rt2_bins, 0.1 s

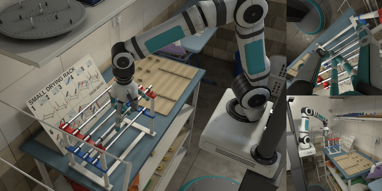R 445 290 1157, 0 0 -100, 100 -6 0, 7, tips 0 -12 146, 89 -29 145, 7 9 145, -6 9 146, -100 -32 140. Base. Camera -2 918 1921, 38 -64 -67, -86 -51 0

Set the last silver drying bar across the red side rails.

0 128 128 128 128 128 128 255 128 128 128 128 128 128 128 128 128 128 128 128 128 128 128 128 128 128
